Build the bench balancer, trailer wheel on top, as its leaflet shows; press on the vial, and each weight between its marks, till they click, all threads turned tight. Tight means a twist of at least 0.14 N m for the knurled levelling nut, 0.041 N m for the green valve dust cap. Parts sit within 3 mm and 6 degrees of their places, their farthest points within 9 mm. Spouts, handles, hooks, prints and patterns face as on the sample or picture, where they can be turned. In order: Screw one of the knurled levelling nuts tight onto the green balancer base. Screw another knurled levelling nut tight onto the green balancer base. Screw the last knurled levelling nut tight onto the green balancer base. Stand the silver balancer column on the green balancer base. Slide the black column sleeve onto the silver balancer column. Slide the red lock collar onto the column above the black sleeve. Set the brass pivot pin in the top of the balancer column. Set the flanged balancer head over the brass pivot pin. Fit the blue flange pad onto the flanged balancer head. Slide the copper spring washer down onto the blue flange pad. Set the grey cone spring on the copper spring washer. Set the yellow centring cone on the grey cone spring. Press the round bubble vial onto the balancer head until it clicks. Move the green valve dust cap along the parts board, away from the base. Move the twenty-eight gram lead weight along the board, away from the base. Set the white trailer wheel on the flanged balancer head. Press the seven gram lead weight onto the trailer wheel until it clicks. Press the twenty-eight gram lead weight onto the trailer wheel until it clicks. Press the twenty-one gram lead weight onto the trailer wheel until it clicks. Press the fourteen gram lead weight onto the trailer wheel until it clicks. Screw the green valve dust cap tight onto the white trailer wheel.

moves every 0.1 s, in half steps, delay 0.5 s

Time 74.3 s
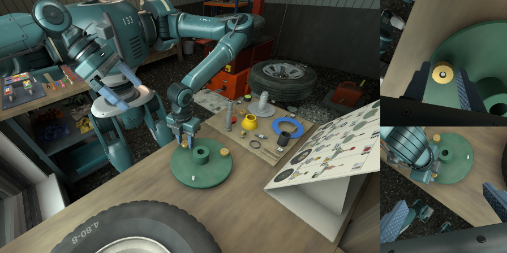C541 R458561358554584498495500400110e371526311 L488623370501600500593499464039e538540418

L500500500500388498500
L500500500500388500500
L500500500500388500500e503510506
L500500500500412500500
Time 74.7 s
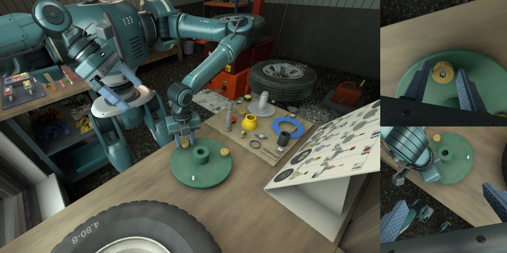C541 R458561358554584498495500400110e371526311 L488623370501600500591499542039e539543419

L500500498500454500500
L500500500
hold
hold
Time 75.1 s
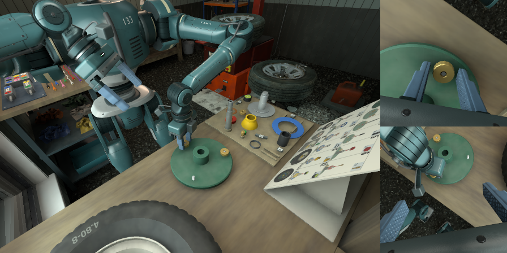C541 R458561358554584498495500400110e371526311 L488623370501600500542499591039e539545419

L500500500500500498482
hold
hold
hold
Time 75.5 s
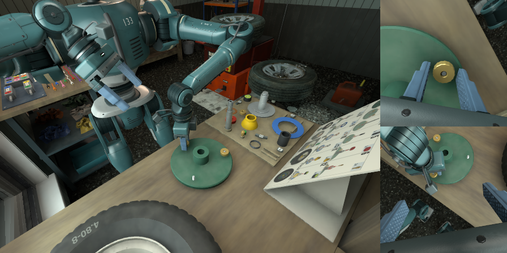C541 R458561358554584498495500400110e371526311 L488623370501600500513500599039e539546420

hold
hold
L500500500500526500500
L500500500500568502500
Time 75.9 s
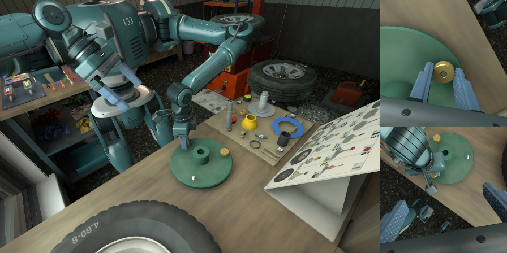C541 R458561358554584498495500400110e371526311 L488623370501600500513500599029e539545419

L500500500500602502500
L500500500500614500500e499484496
L500500500500616500500
L500500500500614500500
L500500502500614500500e499484496
L500500502500616500500
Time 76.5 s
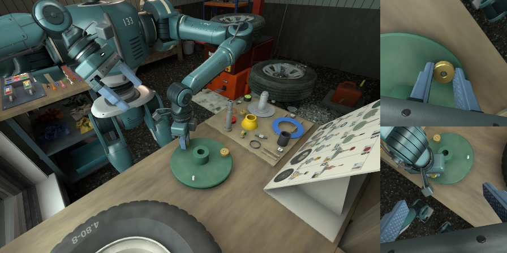C541 R458561358554584498495500400110e371526311 L488623370501600500534500594029e539545419

L500500502500616500500
L502500502500616500500
L502500502502614500500
L502500502502614500500e497482494
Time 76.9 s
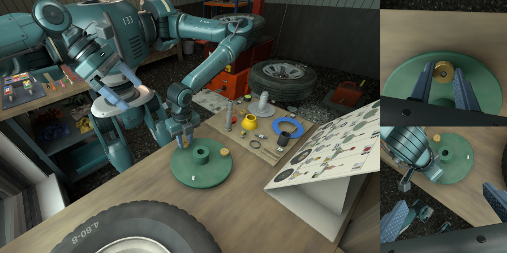C541 R458561358554584498495500400110e371526311 L488623370501600500595499530029e538541418

L502500502502616500500
L502500502502616500500
L502500502500614500500
L502500500500616500500
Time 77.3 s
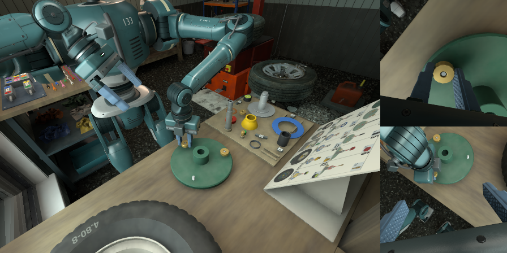C541 R458561358554584498495500400110e371526311 L488623370501600499591499459029e538540418

L502500500502616500500
L502500500502614500500e497484494
L500500500500614500500
L500500500500616500500
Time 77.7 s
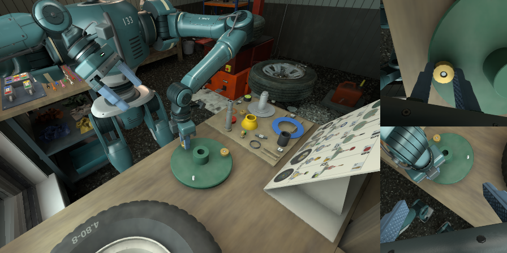C541 R458561358554584498495500400110e371526311 L488623370501600500533499406029e537537416

L500500502502618500500
L500500502502618500500
L502500502502616500500
L502500500500620500500e495490495
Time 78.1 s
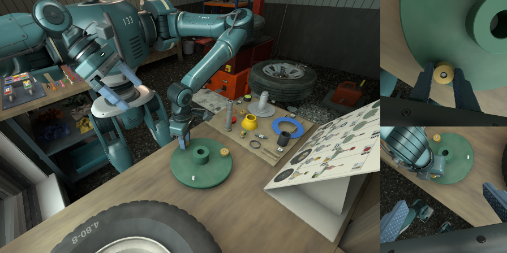C541 R458561358554584498495500400110e371526311 L488623370501600500445500416029e537535416

L502500500500594500500
L502500500500548500500
hold
L502500500
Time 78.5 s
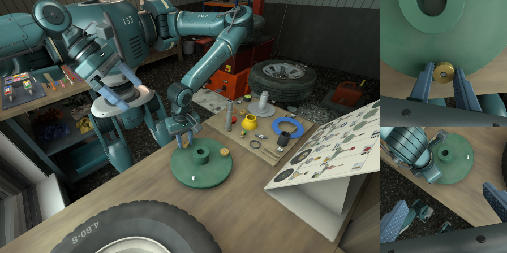C541 R458561358554584498495500400110e371526311 L488623370501600500402501482030e537534415

hold
L502500500500502500513
hold
hold
